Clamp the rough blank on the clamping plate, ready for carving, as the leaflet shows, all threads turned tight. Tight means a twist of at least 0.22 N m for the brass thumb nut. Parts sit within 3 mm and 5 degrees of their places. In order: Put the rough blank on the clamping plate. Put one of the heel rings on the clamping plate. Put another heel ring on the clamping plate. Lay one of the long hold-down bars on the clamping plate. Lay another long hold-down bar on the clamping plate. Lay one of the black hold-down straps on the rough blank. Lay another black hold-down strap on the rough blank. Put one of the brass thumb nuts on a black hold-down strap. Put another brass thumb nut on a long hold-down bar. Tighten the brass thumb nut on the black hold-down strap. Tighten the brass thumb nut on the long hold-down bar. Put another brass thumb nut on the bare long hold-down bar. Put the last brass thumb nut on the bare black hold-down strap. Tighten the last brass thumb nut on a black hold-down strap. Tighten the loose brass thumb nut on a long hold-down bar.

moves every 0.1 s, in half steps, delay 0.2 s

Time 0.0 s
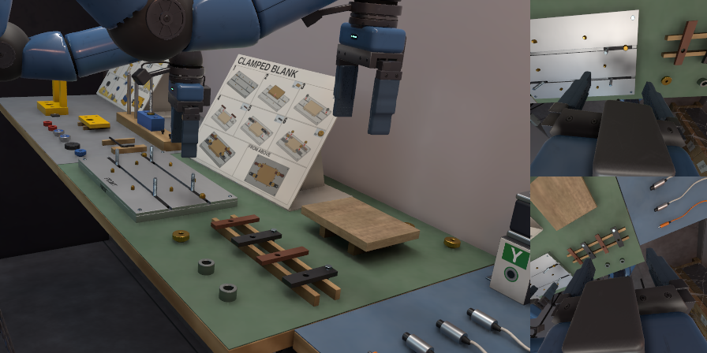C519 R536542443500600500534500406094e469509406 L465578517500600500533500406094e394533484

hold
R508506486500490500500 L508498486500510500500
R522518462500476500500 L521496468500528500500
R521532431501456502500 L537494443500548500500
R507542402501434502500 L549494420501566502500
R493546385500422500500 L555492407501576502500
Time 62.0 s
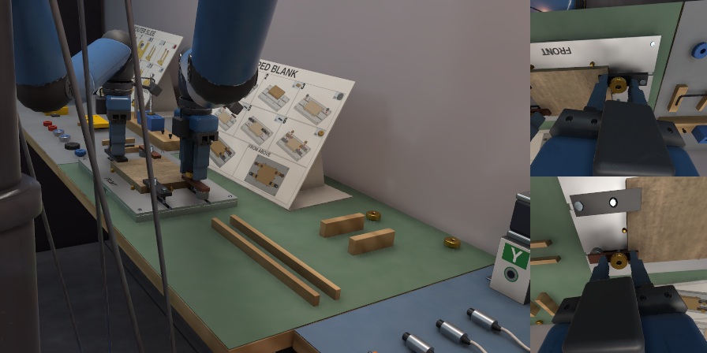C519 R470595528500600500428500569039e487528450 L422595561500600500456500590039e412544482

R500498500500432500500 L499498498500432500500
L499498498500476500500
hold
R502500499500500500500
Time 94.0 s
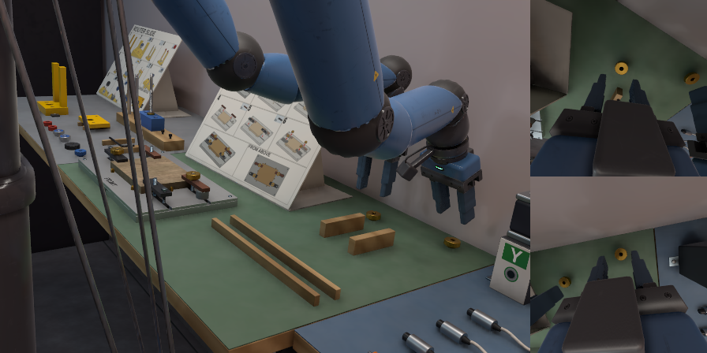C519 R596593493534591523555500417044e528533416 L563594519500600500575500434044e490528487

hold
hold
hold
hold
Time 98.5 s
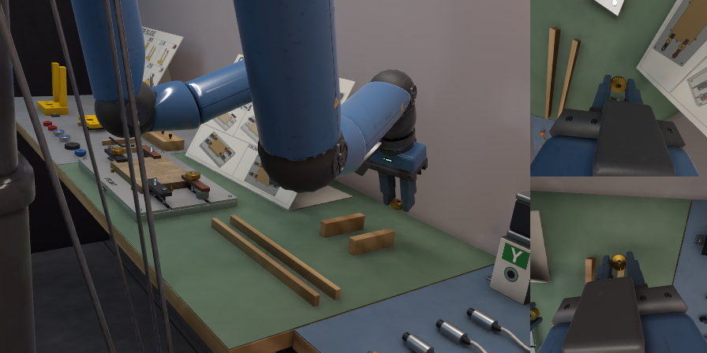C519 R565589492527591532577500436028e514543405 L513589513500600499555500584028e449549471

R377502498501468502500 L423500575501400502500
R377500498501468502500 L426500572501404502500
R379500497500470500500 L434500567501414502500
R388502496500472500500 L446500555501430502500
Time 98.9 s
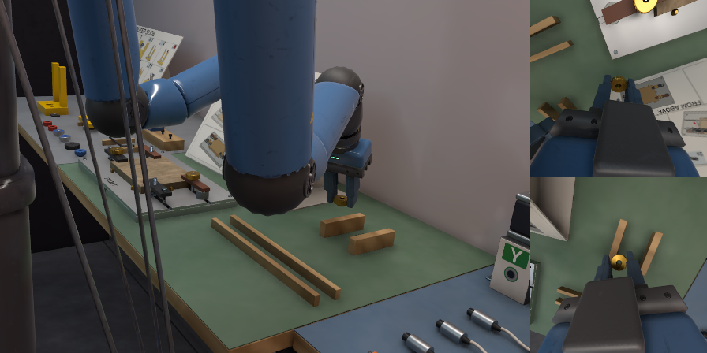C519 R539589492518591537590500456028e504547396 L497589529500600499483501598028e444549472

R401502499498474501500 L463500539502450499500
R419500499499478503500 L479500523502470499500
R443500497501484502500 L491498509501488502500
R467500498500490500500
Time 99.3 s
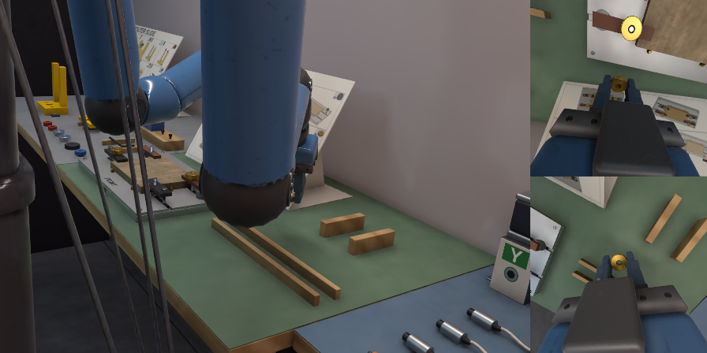C519 R515589492510591539597499476028e499549390 L486590539501600500440501580028e443549474

R487500501500496500500 L500500500500500500500
L500500500
R500500500
hold
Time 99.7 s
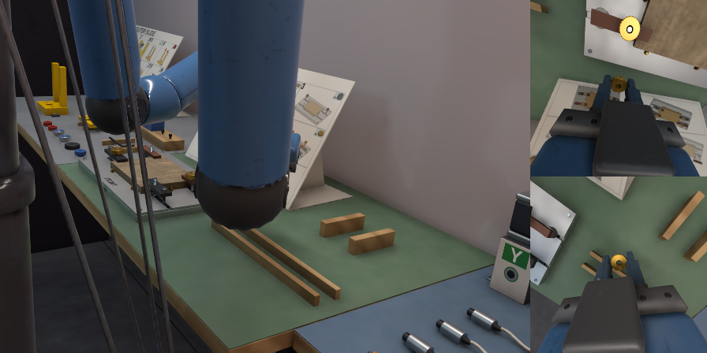C519 R509589491508591540598500482028e497549389 L486590540500600500437500578028e443549475

B499501500
B496505500
B492510500
B488515500
B483521500
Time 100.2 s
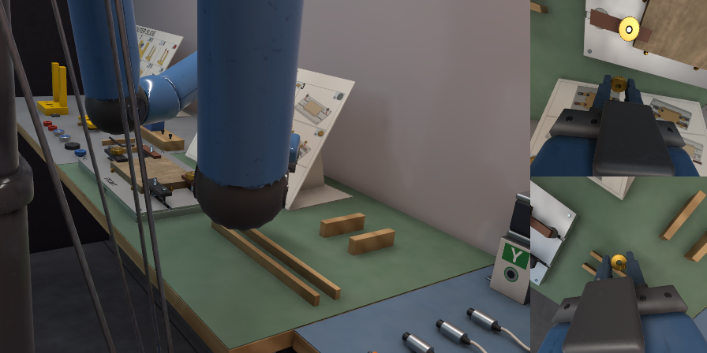C519 R508589491507591540598500482028e496549389 L485589540500600500437500578028e442549475

B479526500
B476529500
B474531501
B473534501
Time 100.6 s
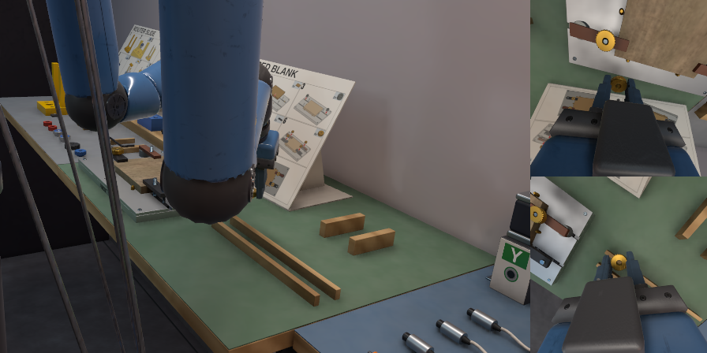C519 R495589495507591540598500482028e481549394 L472590544500600500437500578028e428549479

B472535500
B471536500
B471536500
B471535500
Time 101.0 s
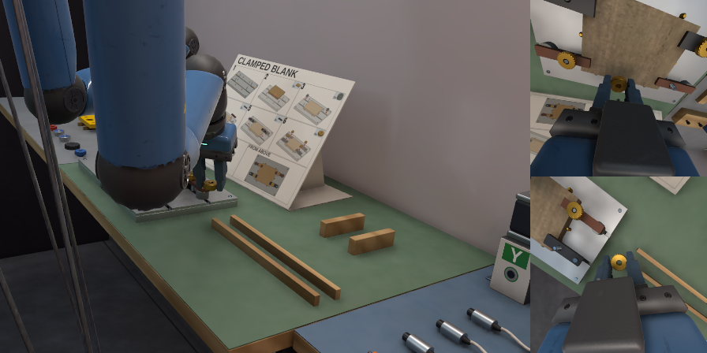C519 R479589500508591540598500482028e467549398 L456589549500600500437500578028e413549484

B473533500
B476530501
B479527501
B481523500
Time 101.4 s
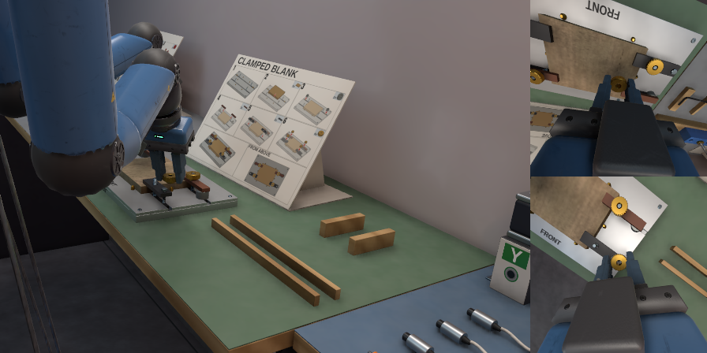C519 R457589507508591540598500482028e444549405 L434589556500600500437500578028e390549491

B485518500
B490512500
B494507500
hold
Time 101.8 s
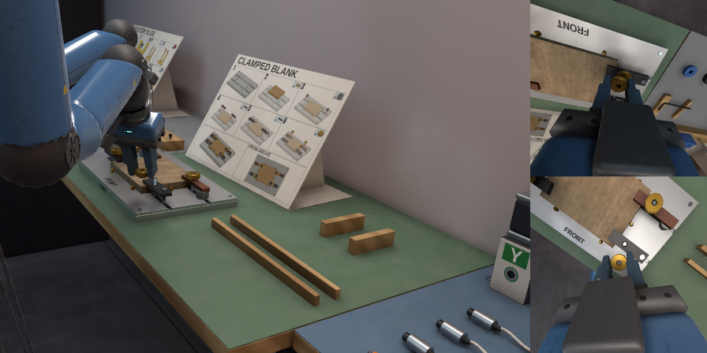C519 R446589511508591540598500482028e435549408 L423590559500600500437500578028e381549494

hold
hold
hold
hold
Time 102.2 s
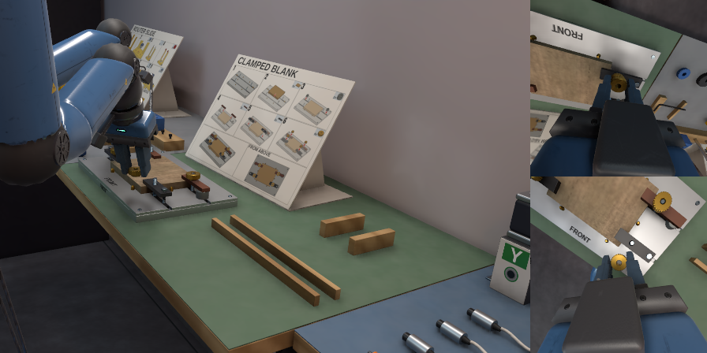C519 R444589511508591540598500482028e433549409 L421589560500600500437500578028e379549494

hold
hold
hold
hold
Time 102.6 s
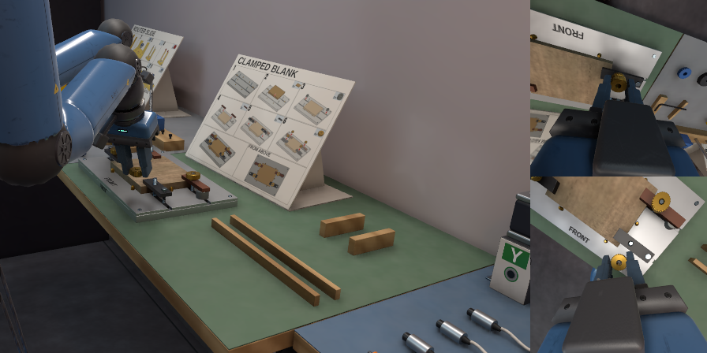C519 R444589511508591540598500482028e433549409 L421590560500600500437500578028e379549494

R520498512 L525498516
R537498525 L551500533
R539498529 L567500545
R533500523 L571502549
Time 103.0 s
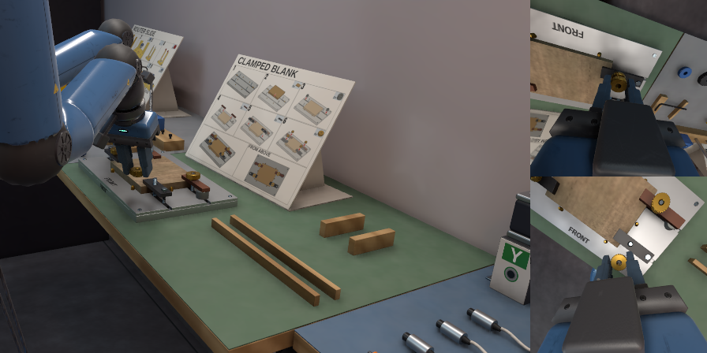C519 R446589512508591540598500482028e433549410 L423589561500600500437500578028e380549496

R519500513 L559502540
L540500526
L518498511
hold
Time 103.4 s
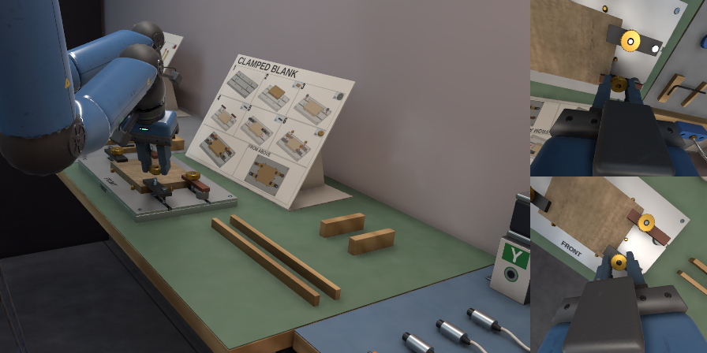C519 R453589517507591540598500482028e435547415 L437590571500600499437500578028e390545508

hold
hold
hold
hold
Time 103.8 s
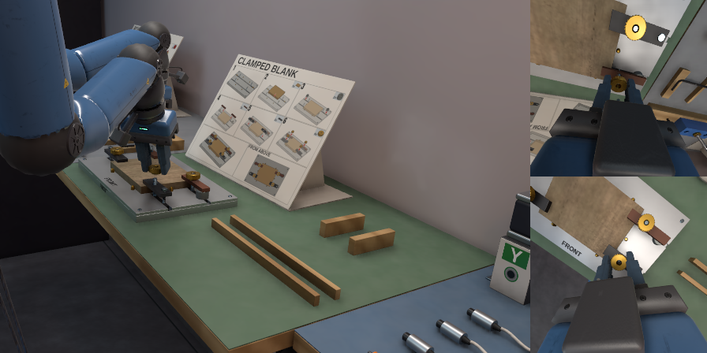C519 R453589516508591540598500482028e435547415 L440590572500600500437500578028e392544509

R499502498 L500502500
R497506499 L500506500
R497510499 L500510500
R498512501 L500512500
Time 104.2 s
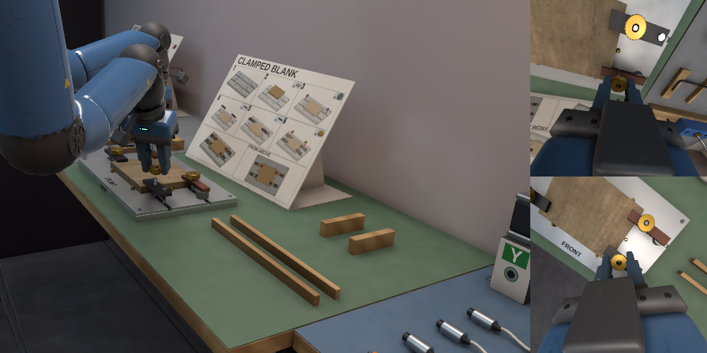C519 R453589517507591540598500482028e435547415 L440590572500600500437500578028e392544509

R500514500 L500514500
R500512500 L500514500
R500510500 L500510500
R500506500 L500506500
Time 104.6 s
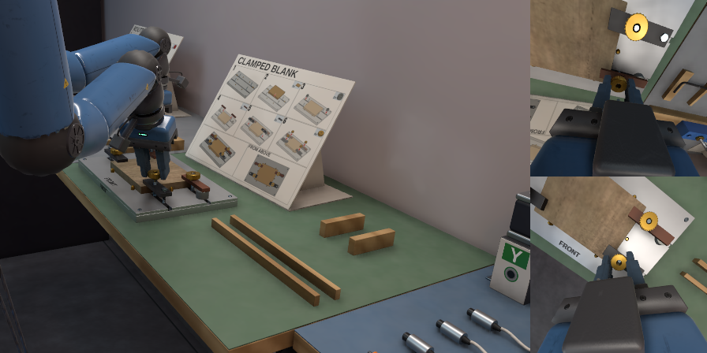C519 R452592517508591540598500482028e435548414 L440594572500600500437500578028e392544509

hold
hold
R500502500500500500514
hold
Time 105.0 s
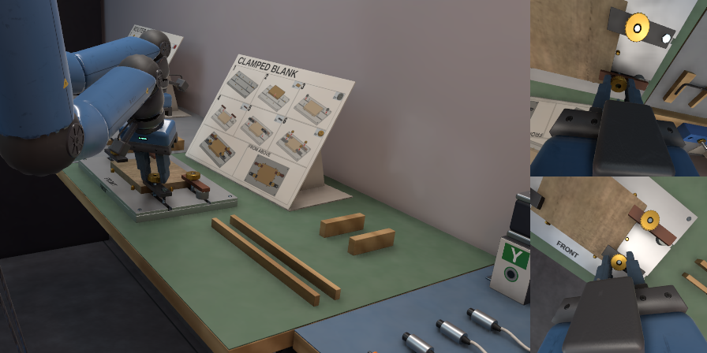C519 R452593517507591540598500482028e435547415 L440594572500600500437500578028e392544509

hold
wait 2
R500500500
hold
hold
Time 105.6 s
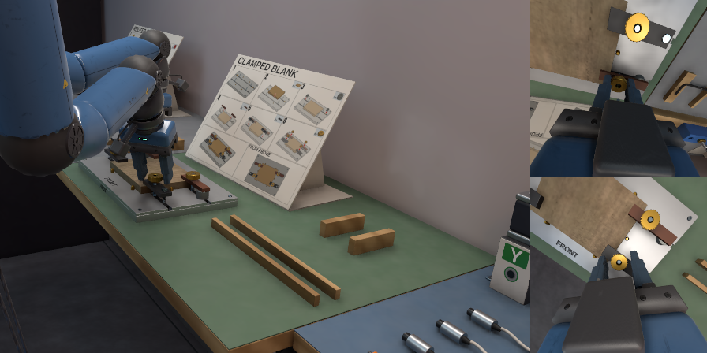C519 R452594517507591540598500482042e435548415 L440594572500600500437500578028e392544509

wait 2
R500480500500494500500
R498466501497482499500
R496474500493452499500
R496488500488424500500
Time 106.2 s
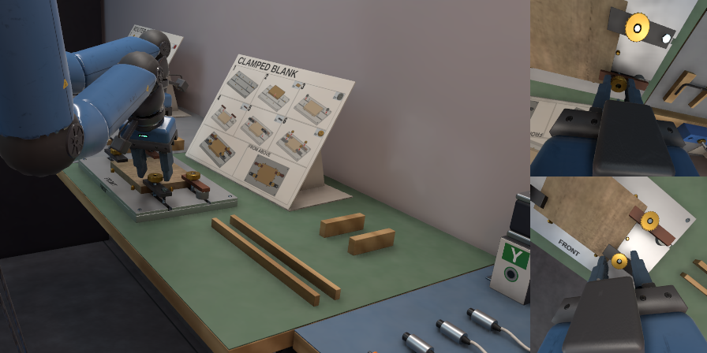C519 R452591517506591541599500486042e435548414 L440594572500600500437501578028e392544509

R495496498486410499500
R495498498486408496500
R495498496489406492500
R497498495490406490500
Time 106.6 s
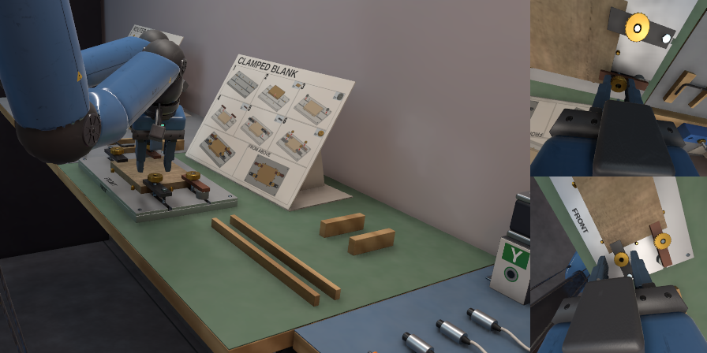C519 R451588516486595530591500542042e439545421 L440594572500600500437501578028e392544509

R500498496491406489500
R503500496493408488500
R503500496497408486500
R503498498499406487500
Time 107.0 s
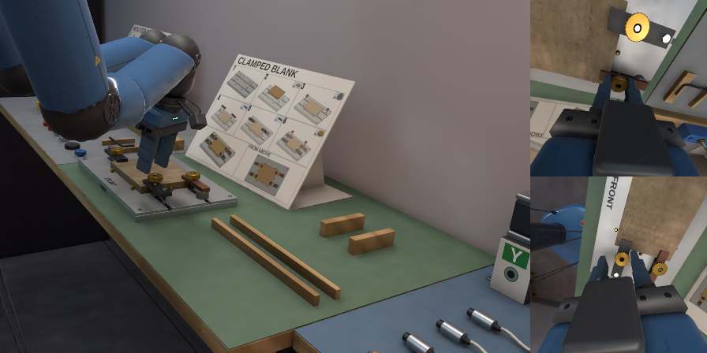C519 R451588515480598507533500594042e442540434 L440594572500600500437501578028e392544509

R504498500502406487500
R504498500504406486500
R504500500506408485500
R505500502508410489500
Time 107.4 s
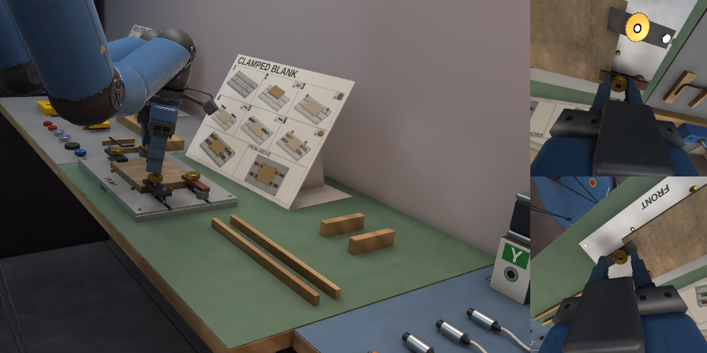C519 R451588515488599497471499596042e442537439 L440594572500600499437501578028e392544509

R505500504507418492500
R503500505508430493500
R502500503507448496500
R501500502505466497500
